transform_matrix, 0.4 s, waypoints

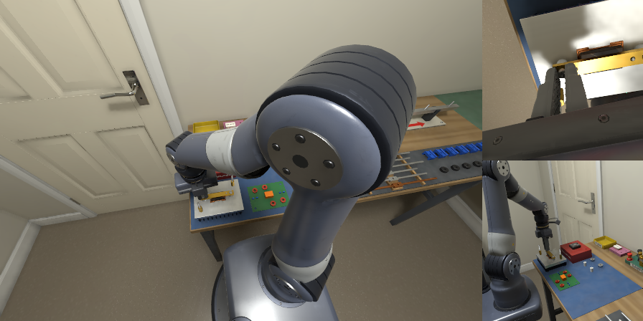R 308 218 74, 0 0 -100, 11 -99 0, 9. Base. Camera 13 141 624, 60 -10 -80, -17 -99 0
matrix: 0.994 0.111 -0.001 0.308 0.111 -0.994 -0.005 0.218 -0.001 0.005 -1.000 0.074; gripper: 0.009
base: 0.000 0.000 0.000

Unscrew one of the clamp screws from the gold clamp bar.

matrix: 0.875 0.483 0.000 0.308 0.483 -0.875 -0.006 0.219 -0.003 0.005 -1.000 0.074; gripper: 0.024
